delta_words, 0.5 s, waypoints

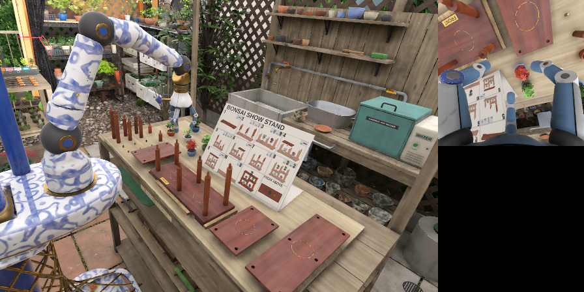R -129 447 1033, 0 100 -1, 20 1 98, 78, tips 0 -48 146, 40 23 147, -40 23 146. Base. Camera 640, 4 46 89, 100 -8 0

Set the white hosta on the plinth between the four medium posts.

R right 14 down 59 away 197 cw 15 tipright 1 open 6t500498500i503502500m497502500 B500500500
